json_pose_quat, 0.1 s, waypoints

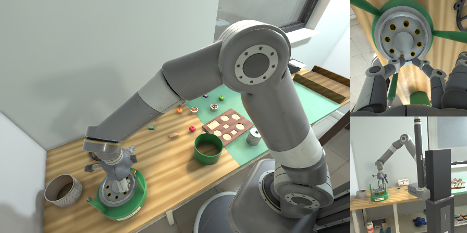R 527 300 142, 6 -2 -100, 81 -59 6, 17, tips 0 -21 175, 30 122 159, 0 19 178, -30 123 159. Camera 184 353 767, 48 -50 -72, -74 -67 -4
{"arm": {"position": [0.527, 0.300, 0.142], "rotation": [0.022, 0.891, 0.453, 0.025], "gripper": 0.017, "thumb": [0.000, -0.021, 0.175], "index": [0.030, 0.122, 0.159], "middle": [0.000, 0.019, 0.178], "ring": [-0.030, 0.123, 0.159]}}

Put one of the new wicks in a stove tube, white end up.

{"arm": {"position": [0.528, 0.298, 0.143], "rotation": [0.025, 0.891, 0.452, 0.025], "thumb": [0.000, -0.022, 0.176], "index": [0.030, 0.124, 0.157], "middle": [0.000, 0.017, 0.177], "ring": [-0.030, 0.125, 0.157]}}
